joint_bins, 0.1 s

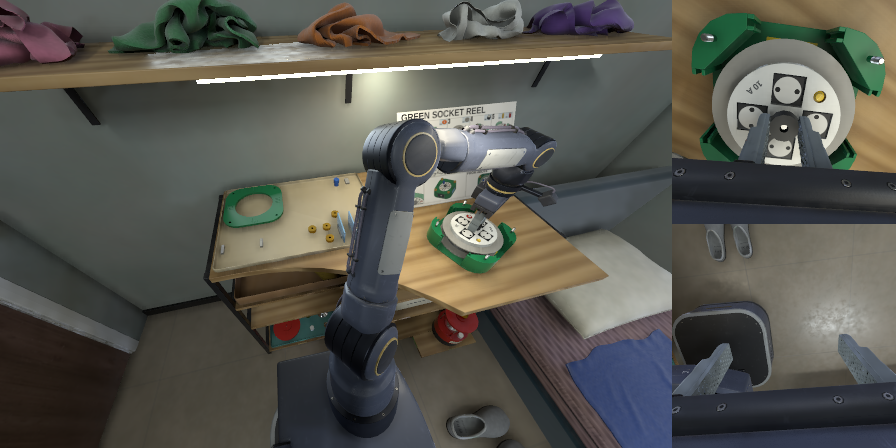R joints -12 -5 -24 109 -23 72 -5, 329 -349 841, 0 0 -100, 0 -100 0, 110. L joints 34 18 23 79 -27 81 -70, 451 414 855, 0 0 -100, -88 -48 0, 28. Torso joints 295. Base. Head 78 47. Camera -13 78 1309, 14 67 -73, 98 -20 0

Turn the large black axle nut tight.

128 128 128 128 128 128 128 255 128 128 128 128 128 128 128 104 128 128 128 128 128 128
